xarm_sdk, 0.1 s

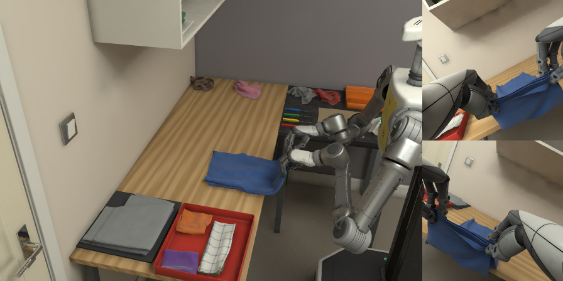R 475 -82 147, 42 19 -89, 90 0 43, 0, tips 17 39 135, 26 54 136, 7 55 137, -11 52 132. L 474 68 148, 42 -19 -89, -90 -1 -43, 0, tips 17 -41 135, 26 -56 136, 9 -58 137, -11 -51 132. Base. Camera 423 1569 1195, 21 -82 -53, -97 -25 0
right.set_servo_cartesian([474.9, -82.2, 147.1, 154.2, -9.7, 94.6])
right.set_gripper_position(0)
right.move_thumb(16.6, 38.7, 134.6)
right.move_index(25.6, 53.8, 135.6)
right.move_middle(7.2, 55.3, 137.2)
right.move_ring(-11.4, 51.8, 131.6)
left.set_servo_cartesian([474.2, 67.6, 147.9, -154.4, -10.0, -94.3])
left.set_gripper_position(0)
left.move_thumb(17.0, -41.3, 134.8)
left.move_index(26.1, -56.1, 136.3)
left.move_middle(8.6, -58.4, 137.0)
left.move_ring(-11.4, -51.3, 131.6)
base.move(0.0, 0.0, 0.0)

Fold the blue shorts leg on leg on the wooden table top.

right.set_servo_cartesian([480.8, -82.5, 154.0, 153.5, -9.8, 94.7])
right.move_thumb(22.6, 84.1, 109.5)
right.move_index(17.5, 27.4, 120.8)
right.move_middle(5.5, 38.6, 127.9)
right.move_ring(-11.4, 51.5, 131.5)
left.set_servo_cartesian([479.7, 68.1, 154.8, -153.7, -9.8, -94.9])
left.move_thumb(23.5, -86.5, 108.9)
left.move_index(18.0, -28.6, 121.9)
left.move_middle(5.0, -40.2, 127.1)
left.move_ring(-11.4, -52.1, 131.6)
